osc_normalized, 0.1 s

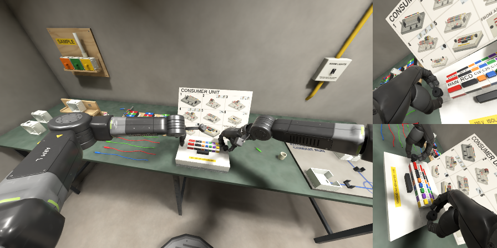R 516 -114 87, 0 -1 -100, 70 71 -1, 29, tips 15 26 124, 24 69 125, 6 70 125, -10 40 66, -21 40 59. L 517 111 88, 0 -1 -100, -99 -16 0, 30, tips 15 -25 124, 23 -70 125, 6 -70 125, -10 -40 66, -21 -39 59. Base. Head 10 39. Camera 87 14 576, 75 13 -65, 17 -99 0

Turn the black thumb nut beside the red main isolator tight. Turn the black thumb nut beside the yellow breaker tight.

[0.000, 0.000, 0.000, 0.005, -0.003, 0.178, 0.37, 0.000, 0.000, 0.000, 0.000, 0.000, 0.000, 0.000, 0.000, 0.000, 0.000, 0.000, 0.000, 0.000, 0.000, 0.000, 0.000, 0.005, -0.001, 0.003, -0.006, 0.182, 0.38, 0.000, 0.000, 0.000, 0.000, 0.000, 0.000, 0.000, 0.000, 0.000, 0.000, 0.000, 0.000, 0.000, 0.000, 0.000, 0.000, 0.000, 0.000, 0.000, 0.000]
